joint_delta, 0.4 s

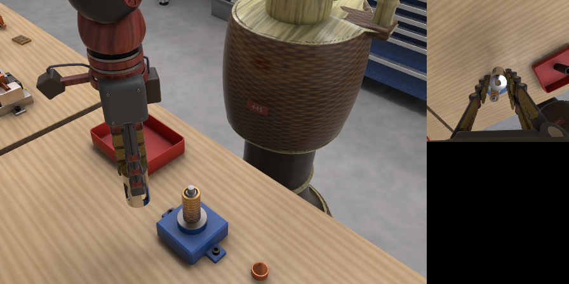R joints -3 23 28 81 0 48 -138, 662 31 165, 1 0 -100, -64 -77 -1, 36. Torso joints 260. Camera 950 357 591, -63 -41 -66, -55 83 1

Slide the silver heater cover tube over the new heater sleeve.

R446427503559503515552494
